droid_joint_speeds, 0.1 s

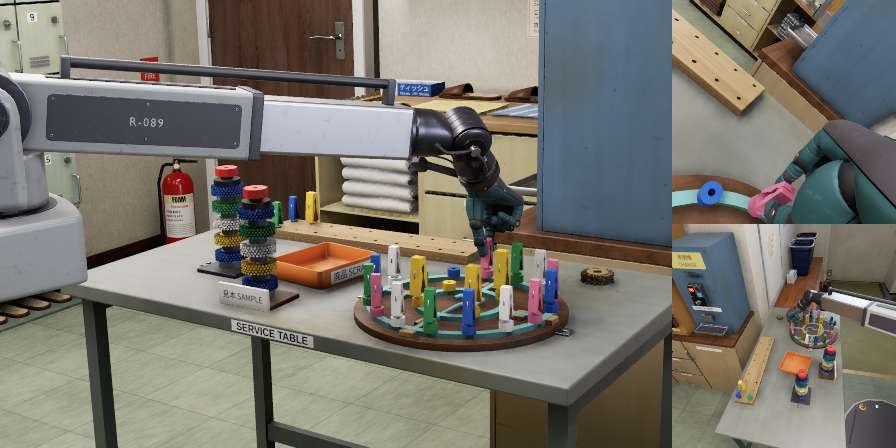R joints 20 82 210 25 -55 -46, 791 -188 72, -2 0 -100, 96 29 -2, 0, tips 15 36 122, 16 63 122, 7 33 70, -8 29 65, -17 31 57. Torso joints 666. Base. Camera -477 -1365 542, 61 75 -24, 77 -63 -3

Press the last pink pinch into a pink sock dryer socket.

[0.00, 0.00, 0.000, 0.00, 0.00, 0.00, 1.00, -0.004, -0.021, -0.004, -0.002, 0.016, 0.003, 0.000, 0.000, 0.000, 0.000, 0.000, 0.000, 0.010, -0.001, -0.001, 0.000, 0.000, 0.000, 0.00]
